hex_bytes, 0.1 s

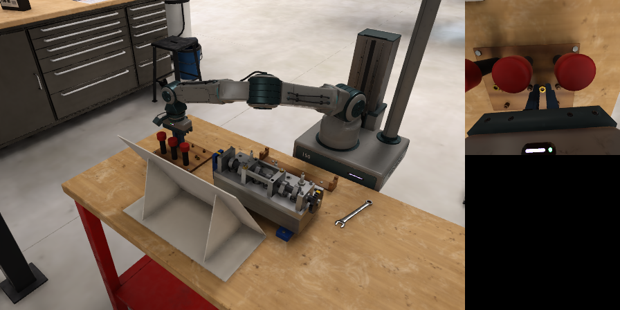R -206 750 1117, 0 100 0, -82 0 58, 12. Base. Camera 783, 0 58 81, 100 0 0

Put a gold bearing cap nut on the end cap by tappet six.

8037EB6FA8007FC7AAFF3800800800
